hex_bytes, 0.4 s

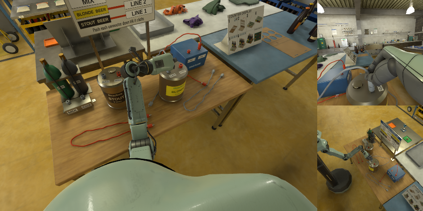R 57 492 655, 32 63 71, 92 -40 -6, 0, tips 20 44 148, 24 58 149, 11 62 150, -13 51 67. Base. Head -30 54. Camera 798, 0 81 59, 100 0 0

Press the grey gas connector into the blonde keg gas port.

836854796800800800FFF800800800800800800800800800800800800800800800800800
